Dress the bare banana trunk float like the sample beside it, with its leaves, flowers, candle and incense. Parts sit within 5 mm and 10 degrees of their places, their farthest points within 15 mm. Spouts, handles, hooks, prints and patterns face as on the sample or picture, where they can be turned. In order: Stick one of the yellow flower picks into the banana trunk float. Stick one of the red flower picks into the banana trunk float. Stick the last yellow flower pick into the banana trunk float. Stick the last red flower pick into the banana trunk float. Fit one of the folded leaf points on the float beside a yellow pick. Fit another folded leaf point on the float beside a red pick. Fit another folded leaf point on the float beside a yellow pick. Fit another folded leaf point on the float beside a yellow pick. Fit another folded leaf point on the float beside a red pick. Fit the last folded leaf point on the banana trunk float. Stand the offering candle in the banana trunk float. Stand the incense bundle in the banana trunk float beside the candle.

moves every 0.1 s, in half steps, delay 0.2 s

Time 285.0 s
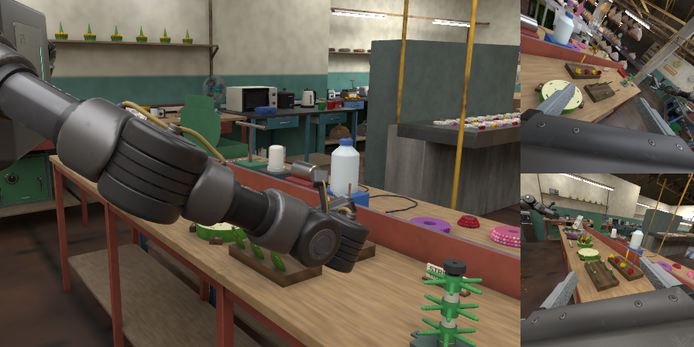C513 R525571474488507599593465514110e472532385 L419565609594516469477461411110e309565588

hold
B500500496
B501500485
B503500469
R501500496 B504500455
R502502494 L505498496 B505500443
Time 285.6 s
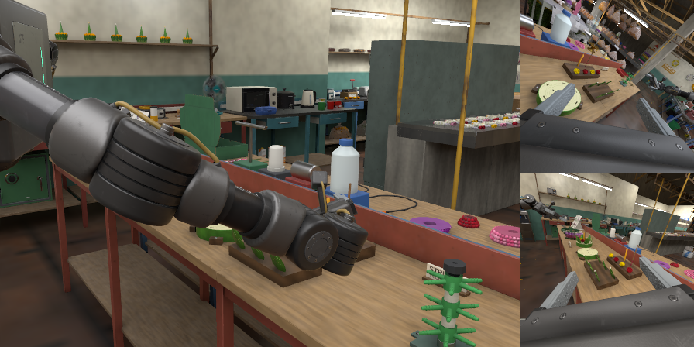C513 R525571468492507599593465510110e468532380 L425565607592516465473461412110e315565591

R502502494 L505498496 B506500435
R500500496 L502500497 B506500431
B506500428
B506500430
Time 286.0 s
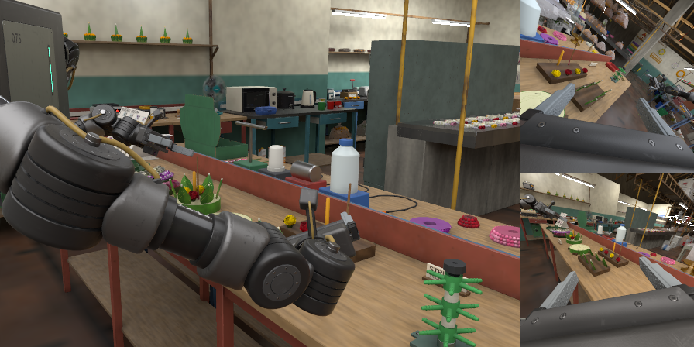C513 R523571436511507599593465492110e450532361 L451565592584517448457461418110e340565597

B505500436
B505500443
B504500455
B503500468
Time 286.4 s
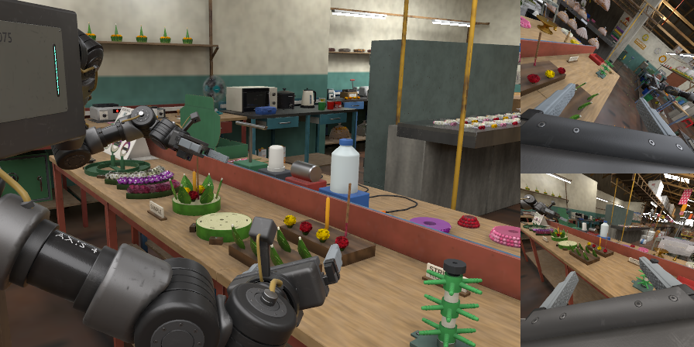C513 R513571404531507595590465474110e427532346 L474565572572517433442461428110e366565599

R501500504 L497500503 B502500483
R501498506 L497500506
hold
hold
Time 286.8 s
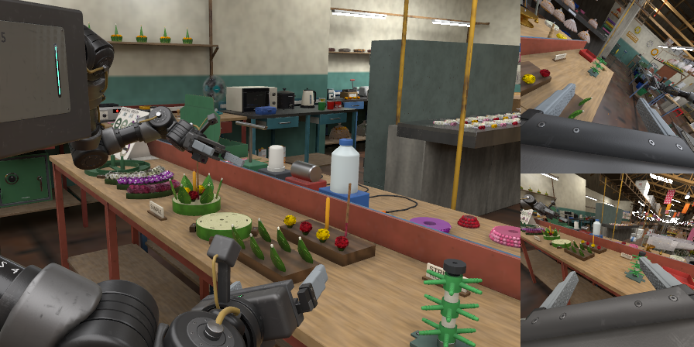C513 R509571395537507593588465468110e419532342 L480565565567517428437461432110e374565599

hold
hold
E502499
E518494
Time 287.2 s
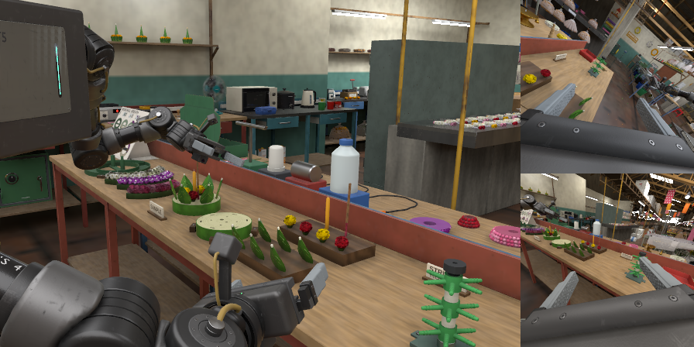C513 R509571396536507593588465468110e420532342 L480565565568516428437461432110e374565599

E547485
E580474
E604467
E610465
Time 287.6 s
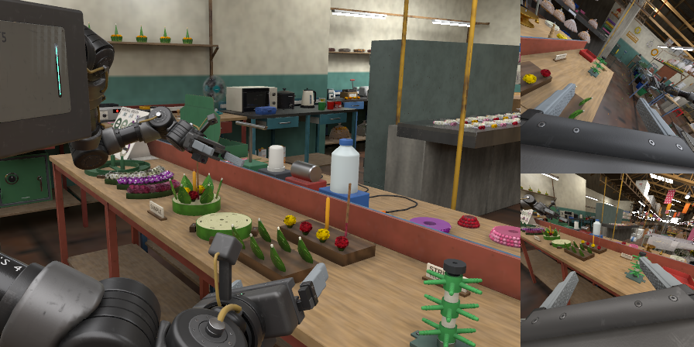C513 R509571396536507593588465468110e420532342 L480565565568516428437461432110e374565599

E596469
E566479
hold
hold
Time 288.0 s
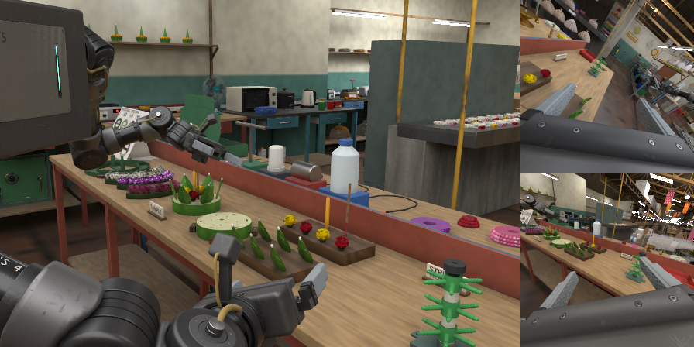C513 R509571396536507593588465468110e420532342 L480565565568516428437461432110e374565599

hold
hold
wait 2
L503502503497498508460
L510506507491496519460
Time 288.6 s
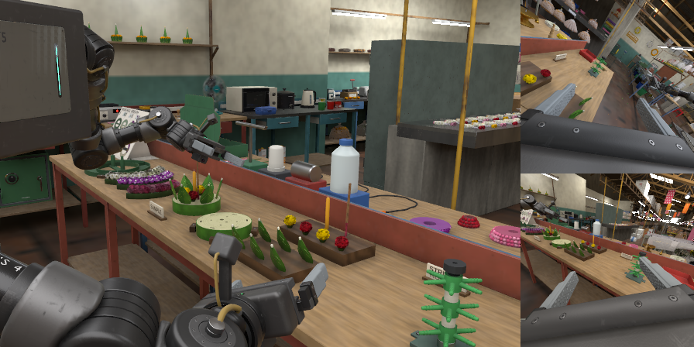C513 R509571396536507593588465468110e420532342 L480565565568516428437461432110e374565599

L517512512486490532460
L521516516480486543460
L522518518477482549462
L525520521475480553500
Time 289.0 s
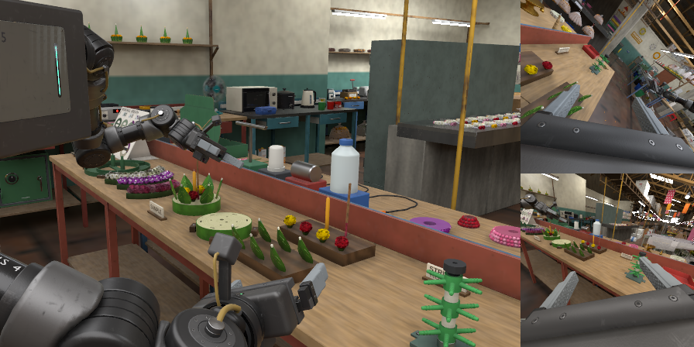C513 R509571396536507593588465468110e420532342 L483567567568523430449446433080e377563602

L526520522475476553500
L528520521475474553500
L526520519477472552500
L525520521477470552500
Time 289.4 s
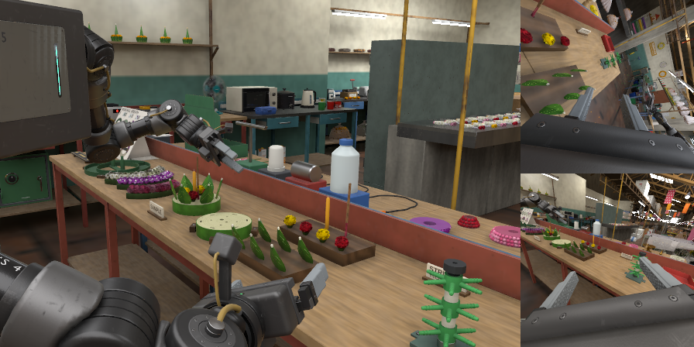C513 R509571396536507593588465468110e420532342 L488571571567537435487421441049e384560607

L525518521477466549500
L523518522477464546500e532476522
L523518522477462546500e530466529
L525518521477462546500e536468527
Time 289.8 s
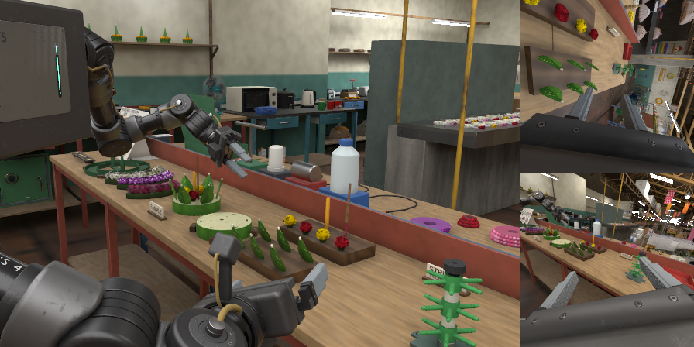C513 R509571396536507593588465468110e420532342 L494575576565551443531415458049e391556612

L526520522477460543500
L526520522479456542500
L525518524480454540500
L523516522480454537500e537468520
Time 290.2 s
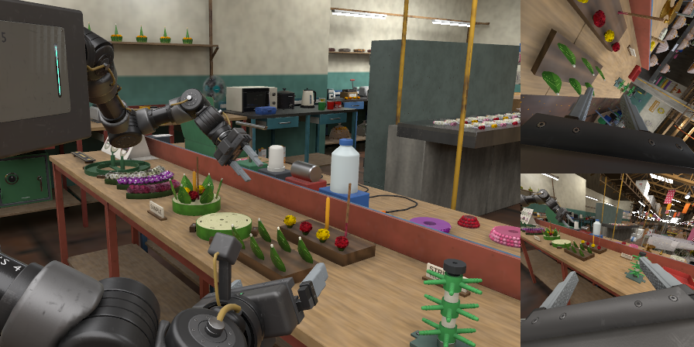C513 R509571396536507593588465468110e420532342 L499580581561563452566426487049e400551616

L523518522482452536500e536458524
L523518522482450536500e540464517
L526518522482448533500
L525518524483446532500
